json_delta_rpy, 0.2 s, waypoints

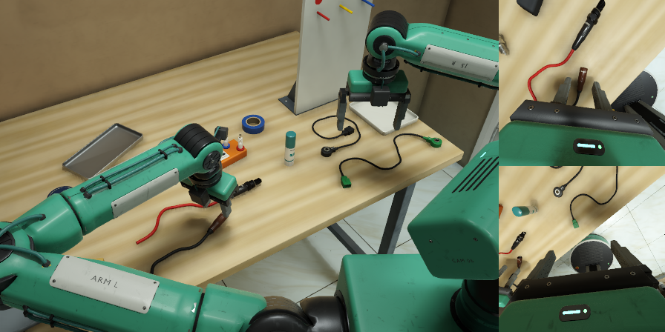R 577 27 997, 0 0 -100, 0 -100 0, 110. L 465 353 864, 21 -12 -97, -52 -85 -1, 43. Camera -272 295 1673, 73 -1 -68, -1 -100 0

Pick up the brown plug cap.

{"right": {"position": {"x": 0.1, "y": -0.6, "z": -0.1}, "rotation": {"roll": 0.1, "pitch": -0.1, "yaw": 0.0}}, "left": {"position": {"x": 0.5, "y": -0.9, "z": -2.3}, "rotation": {"roll": -0.7, "pitch": -0.9, "yaw": -1.2}}}
